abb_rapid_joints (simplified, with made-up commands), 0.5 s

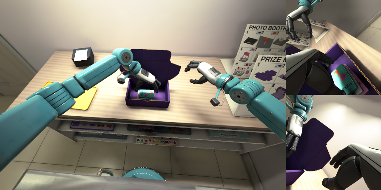R joints 34 51 -38 107 51 -20 4, 574 -186 160, 50 36 -79, 64 46 62, 40, tips 15 19 125, 21 74 126, 4 74 125. L joints 64 15 -59 69 78 -69 -48, 536 15 71, 1 1 -100, -4 100 0, 94, tips 15 8 124, 21 -101 125, 4 -101 125. Torso joints 279. Base. Head 5 54. Camera 152 6 564, 58 5 -81, 8 -100 0
T_ROB_R: MoveAbsJ [33.7,51.0,-37.5,107.5,50.8,-19.7,4.3], v10, fine, tool0;
T_ROB_R: g_MoveTo 39.7;
T_ROB_R: Set_thumb [15.3,19.4,124.5];
T_ROB_R: Set_index [20.9,73.8,125.9];
T_ROB_R: Set_middle [4.3,74.4,125.4];
T_ROB_L: MoveAbsJ [63.8,14.8,-58.6,69.3,77.6,-69.0,-48.3], v10, fine, tool0;
T_ROB_L: g_MoveTo 93.8;
T_ROB_L: Set_thumb [15.5,7.9,124.3];
T_ROB_L: Set_index [20.8,-100.8,125.3];
T_ROB_L: Set_middle [4.1,-101.1,125.2];
Set_torso [278.7];
Set_base [0.0,0.0,0.0];
Set_head [4.5,54.3];

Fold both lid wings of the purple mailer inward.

T_ROB_R: MoveAbsJ [33.7,51.1,-37.6,107.4,50.9,-19.7,4.3], v10, fine, tool0;
T_ROB_R: Set_thumb [15.4,19.2,124.5];
T_ROB_R: Set_index [20.9,73.3,125.9];
T_ROB_R: Set_middle [4.3,74.5,125.3];
T_ROB_L: MoveAbsJ [62.9,21.8,-56.2,81.0,75.2,-68.9,-36.4], v100, fine, tool0;
T_ROB_L: g_MoveTo 71.0;
T_ROB_L: Set_thumb [15.5,-4.9,124.4];
T_ROB_L: Set_index [20.8,-88.9,125.4];
T_ROB_L: Set_middle [4.1,-89.0,125.2];
Set_head [4.5,54.4];
